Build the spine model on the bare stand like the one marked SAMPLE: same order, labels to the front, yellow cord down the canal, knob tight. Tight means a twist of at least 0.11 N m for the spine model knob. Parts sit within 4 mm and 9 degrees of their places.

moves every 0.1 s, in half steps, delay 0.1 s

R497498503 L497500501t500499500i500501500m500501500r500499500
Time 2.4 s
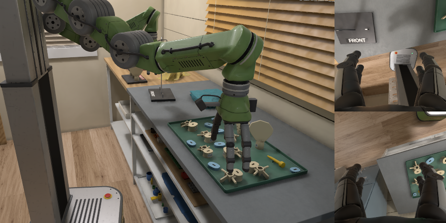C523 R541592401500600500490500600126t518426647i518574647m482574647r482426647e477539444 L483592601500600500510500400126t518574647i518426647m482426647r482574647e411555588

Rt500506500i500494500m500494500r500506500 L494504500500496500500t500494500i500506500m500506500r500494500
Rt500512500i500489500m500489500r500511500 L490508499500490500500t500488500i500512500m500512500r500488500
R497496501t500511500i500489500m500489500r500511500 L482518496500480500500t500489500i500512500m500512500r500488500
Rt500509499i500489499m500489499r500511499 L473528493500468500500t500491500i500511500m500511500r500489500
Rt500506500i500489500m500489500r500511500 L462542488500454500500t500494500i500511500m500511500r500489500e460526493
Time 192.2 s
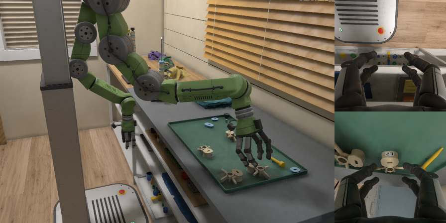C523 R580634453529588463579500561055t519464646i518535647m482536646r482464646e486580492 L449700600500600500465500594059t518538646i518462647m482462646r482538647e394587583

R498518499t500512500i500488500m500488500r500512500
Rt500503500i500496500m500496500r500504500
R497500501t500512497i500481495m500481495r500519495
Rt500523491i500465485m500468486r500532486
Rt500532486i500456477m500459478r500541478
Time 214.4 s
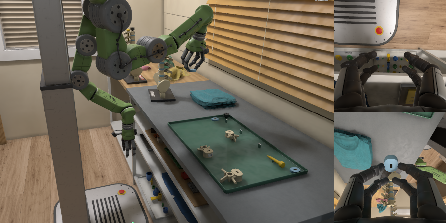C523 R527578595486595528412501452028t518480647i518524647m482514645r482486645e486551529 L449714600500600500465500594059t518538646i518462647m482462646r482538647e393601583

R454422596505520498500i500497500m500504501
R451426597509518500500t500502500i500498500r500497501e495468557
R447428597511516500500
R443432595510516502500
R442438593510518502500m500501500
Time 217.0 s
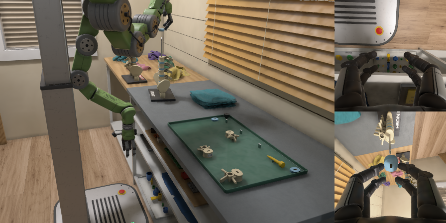C523 R494545652493588546401500484029t518480647i518525646m482519646r482481646e478536565 L449714600500600500465500594059t518538646i518462647m482462647r482538647e394600583

Rt500504499i499494499m500496499r500504499
hold
Ri499494499
Ri499495499
Ri499495499
R498498495i499495499
Ri499496499m500502500r500499500
R500498496t500502499i499497499r500498500
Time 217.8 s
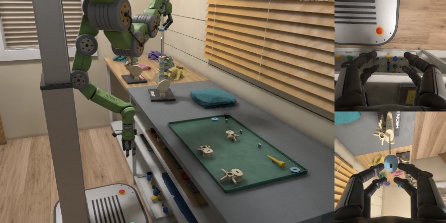C523 R494545651493588546401500484028t518480647i518524646m482515645r482485645e478536565 L449714600500600500465500594059t518538646i518462647m482462647r482538647e394600583

Ri499497500m500503501r500497501
Rt500502500i499498500
R499502497t500503499i499495499m500499500r500501500
R499510497500502500500t500504499i499494498m500498499r500503499
R500522500i499494498
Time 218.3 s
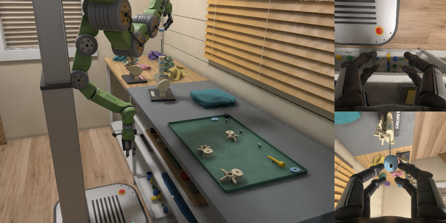C523 R494546651493589546401500485028t518480647i518524647m482517646r482483646e478537565 L449714600500600500465500594059t518538646i518462647m482462647r482538647e394600583

R500530500t500503499i499495499r500501500
R501530498i499497500m500501501r500499501
R499524497t500502500i499497500m500502501r500498501
R499518497r500498501
R499510497501500498500i499497499
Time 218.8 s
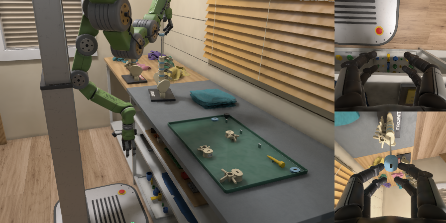C523 R494553652493589546401500485029t518480647i518525647m482517646r482483646e477542564 L449714600500600500465500594059t518538646i518462647m482462646r482538647e394600583

R499504497m500501500r500498500
R497500497
Rm500501500
Rt500502499
hold
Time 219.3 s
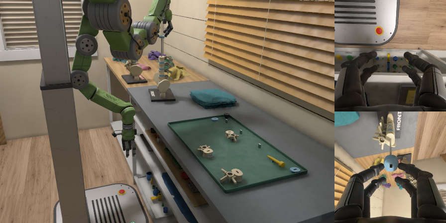C523 R494554652494588546401501485029t518480647i518525647m482518646r482481646e477543564 L449714600500600500465500594059t518538646i518462647m482462646r482538647e394600583

Ri500498499
hold
hold
R499504497i499496500m500499500r500501500
R499514497t500503499i499494499m500498499r500503499
R500534496t500504499m500497499
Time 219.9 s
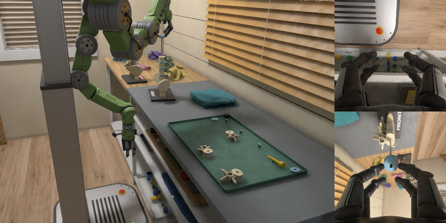C523 R494555652494589546401501485029t518480647i518525647m482518646r482482646e477544564 L449714600500600500465500594059t518538646i518462647m482462646r482538647e394600583

R500554496t500503499i499495499m500498500
R499574497i499496499m500500501r500500501
R499584497i499497499
R499578497t500502499i499497499m500502500r500498500
R499564497t500502500i499497499r500498500
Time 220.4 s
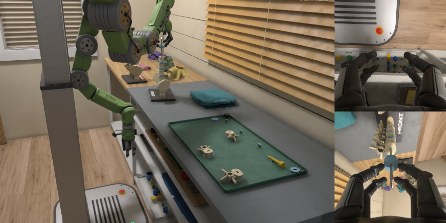C523 R495572652493589546401500485029t518480647i518525647m482517646r482483646e476557560 L449714600500600500465500594059t518538646i518462647m482462647r482538647e394600583

R499542497
R498522495t500501500i500498500r500499500
R497506497i500499500r500501500
Rt500500499i500501500r500501500
R499500497t500499499i500501500m500501500r500499500
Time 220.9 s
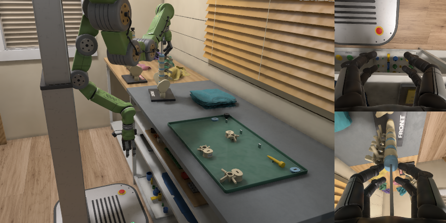C523 R494580652494588546401501485030t518480647i518525647m482518646r482482646e475560559 L449714600500600500465500594059t518538646i518462647m482462647r482538647e394600583

Rt500498500i500502500m500502500r500498500
Rt500497500i500503500m500503500r500497500
Rt500494500i500506500m500508500r500492500
Rt500494500i500505500m500508501r500492501
Ri500502500r500493501
Ri500498500
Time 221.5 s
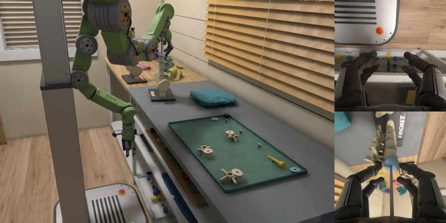C523 R495580652494588546401501485042t518473647i518531647m482526646r482475646e475560558 L449714600500600500465500594059t518538646i518462647m482462646r482538647e394600583

Rm500502500r500498500
hold
hold
R500494485
R503490469
R506486446
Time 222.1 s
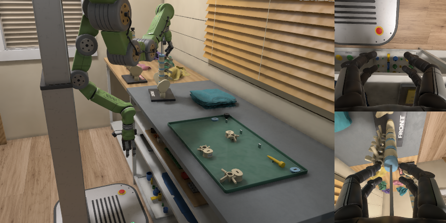C523 R495580650494589546401501485041t518472647i518529647m482529647r482472647e475562557 L449714600500600500465500594059t518538646i518462647m482462646r482538647e394600583

R509480425e500512456 Le502500501
R510476406
R516474393497504501500t500497500i500502500m500502500r500497500
R523480392496512505500t500493500i500506500m500506500r500493500
R533490394493520506500r500494500
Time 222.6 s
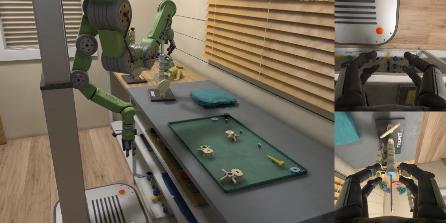C523 R498574628494588547401500488043t518471647i518529647m482529647r482471647e475566542 L449714600500600500465500594059t518538646i518462647m482462646r482538647e394600583

R544506399489534510500
R553518403487548514500
R561528406486558516500e497502446 Le499500502
R562534407486564518500e497498446
R560536408486566518500e495496452 Le502498501
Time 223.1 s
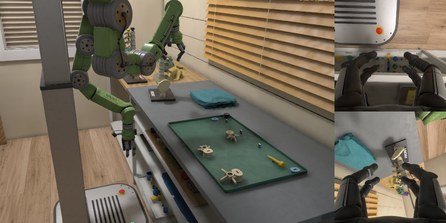C523 R512578602502592540404490527053t518465647i518534647m482534647r482466647e475568527 L449714600500600500465500594059t518538646i518462647m482462646r482538647e394600583

R557534409488566517500e495498456
R552534411489566515500e492500459 Le502500501
R550532411489566515500e496504465
R547534412489566515500e499508471
R545534413490566513500e500510474
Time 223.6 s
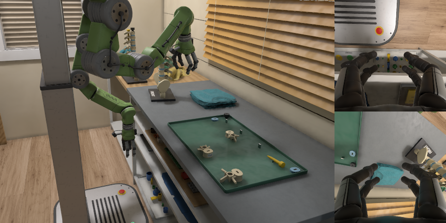C523 R528588576508596527444482581053t518465647i518534647m482534647r482466647e474570516 L449714600500600500465500594059t518538646i518462647m482462646r482538647e394600583

R540534413490568513500e500510476
R538532412490568513500e499508478
R537532411491566511500e497498477 Le500502500
R534532412491566511500e496498479
R531530413492568509500
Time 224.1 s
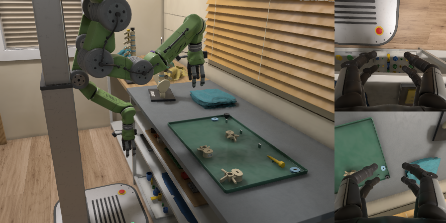C523 R538596555510598516497485599053t518465647i518534647m482534647r482466647e474571510 L449714600500600500465500594059t518538646i518462647m482462647r482538647e394600583

R531528413490568509500
R530530411490568509500e506500485
R528530412490568509500e508498486
R526530411491570507500e506496485 Le502500501
R524528410491570507500e513498486
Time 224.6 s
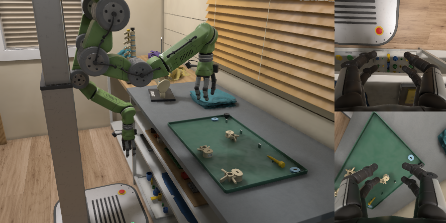C523 R546604531506600502557495582053t518465647i518534647m482534647r482466647e475572506 L449714600500600500465500594059t518538646i518462647m482462647r482538647e394600583

R522526409491568507500e516496488
R522526409489568506500e521498487
R521526411489568506500e520494485 Le500502500
R520524410488568503500e522492484
R518522410488568503500e525494483
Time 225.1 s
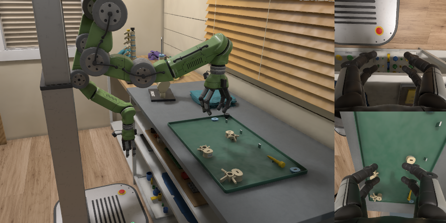C523 R552612507497600492595505532053t518465647i518534647m482534647r482466647e481570501 L449714600500600500465500594059t518538646i518462647m482462646r482538647e394600583

R517524407487568505500e530500481
R516524404487566505500e536500478
R514522403486566503500e535498474
R512520403483566504500e537496470
R510520402483566504500e542496468
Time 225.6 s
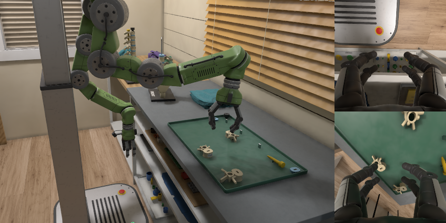C523 R557619479484598485592510463053t518465647i518534647m482534647r482466647e491569495 L449714600500600500465500594059t518538646i518462647m482462647r482538647e394600583

R508518401483564504500
R508516401483562504500
R505514408486556503500
R503514418486548503500
R501512433486540503500
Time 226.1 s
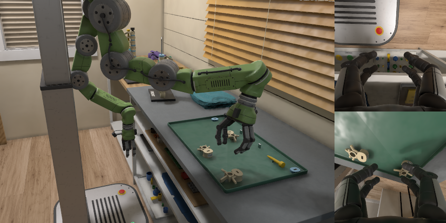C523 R558624456472595485562506422053t518465647i518534647m482534647r482466647e503569484 L449714600500600500465500594059t518538646i518462647m482462646r482538647e393601583

R501510444488532501500
R500510456491524500500
R498512469494518499500
R499512482496512500500
R499510493
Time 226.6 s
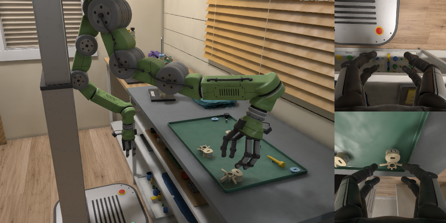C523 R558627443466593485540501409053t518465647i518534647m482534647r482466647e508569479 L449714600500600500465500594059t518538646i518462647m482462646r482538647e393601583

hold
R498498499
hold
hold
hold
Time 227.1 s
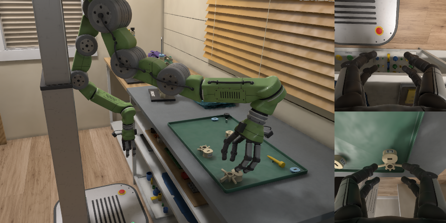C523 R559628443466593485540500408053t518465647i518534647m482534647r482466647e508569478 L449714600500600500465500594059t518538646i518462647m482462646r482538647e393601583

hold
hold
R498498505
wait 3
R497508501500502500500
R496518500
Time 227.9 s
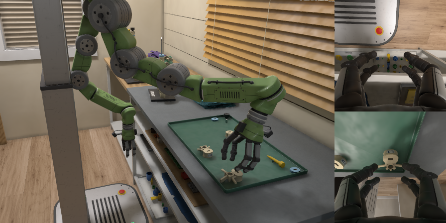C523 R559629443465593485539500408053t518465647i518534647m482534647r482466647e508570479 L449714600500600500465500594059t518538646i518462647m482462647r482538647e393601583

R496530500
R497536501t500503500i500497500m500497500r500503500
R497530501t500508500i500491500m500492500r500508500
R497516501t500512500i500488500m500488500r500512500
R497506501499502497500t500504499i500494499m500494499r500506499
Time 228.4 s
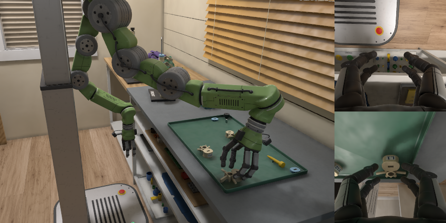C523 R558637443465593486539500408040t518472647i518528647m482528647r482472647e508573478 L449714600500600500465500594059t518538646i518462647m482462646r482538647e393601583

Rt500514496i500479494m500479494r500521494
R497500501500500500500t500525489i500464483m500466484r500534484
Rt500532486i500456476m500460478r500540478
Rm500474485r500526485
Rt500532487i500457478m500480490r500520490
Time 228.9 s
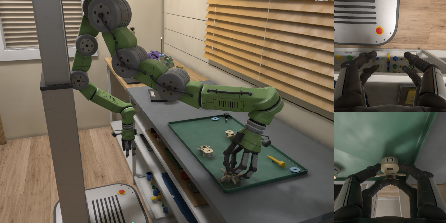C523 R558637443465593486538500408034t518475646i518524646m482505639r482495639e508574478 L449714600500600500465500594059t518538646i518462647m482462646r482538647e393601583

R497496501t500529489i500461482m500484493r500516493
R497488501t500527490i500463483m500486493r500514493
R498476504t500523491i500466485m500489494r500511494
R500460515501494498500t500519493i500471489m500493497r500507497
R503446532501486498500t500516495i500475491m500497499r500503499
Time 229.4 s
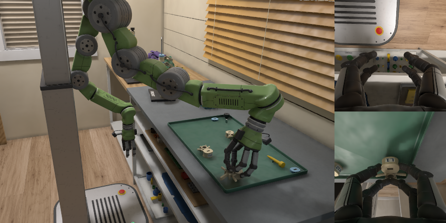C523 R559631445467593485541500409034t518475646i518525646m482506641r482494641e507573479 L449714600500600500465500594059t518538646i518462647m482462647r482538647e393601583

R507440560500476500500t500515496i500478493m500499500r500501500
R512440584500466500500t500513497i500480494m500501501r500499501
R514444609503456499500t500513497i500482495m500502501r500498501
R514446622504448500500t500512496i500484495m500503501r500497501
R514448628504444500500t500510498i500486497m500505502r500495502
